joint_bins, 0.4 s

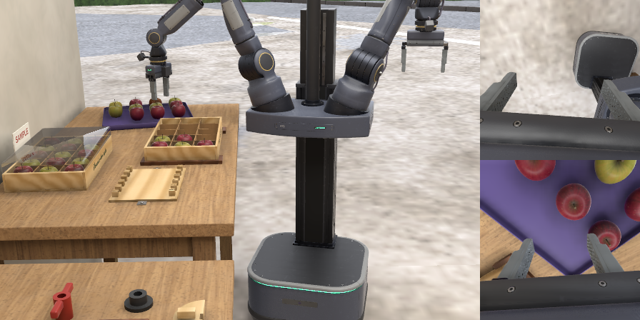R joints 34 6 -45 106 1 50 24, 136 -572 109, 1 0 -100, -97 23 -1, 68. L joints -17 -20 -31 110 -30 84 -11, 252 400 251, 0 0 -100, 0 -100 0, 110. Torso joints 522. Base. Camera 2260 348 578, -91 -26 -31, -27 96 -3

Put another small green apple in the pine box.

177 156 115 97 176 143 101 158 128 128 128 128 128 128 128 255 128 128 128 128
